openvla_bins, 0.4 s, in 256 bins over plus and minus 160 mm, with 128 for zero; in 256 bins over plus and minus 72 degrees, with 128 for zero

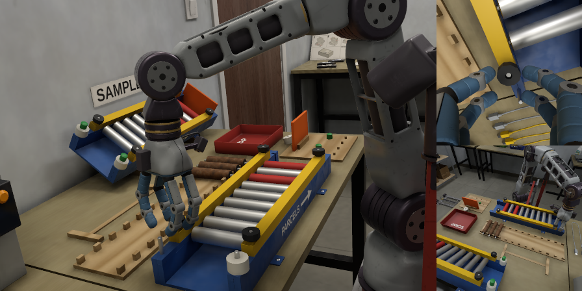R -85 131 758, 4 97 24, 70 15 -70, 33, tips 19 -25 147, 18 25 147, -18 24 146, -18 -25 146. Camera 434, -10 -95 -30

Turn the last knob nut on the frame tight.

135 130 125 123 78 112 44 128 133 128 128 123 128 128 125 128 128 131 128
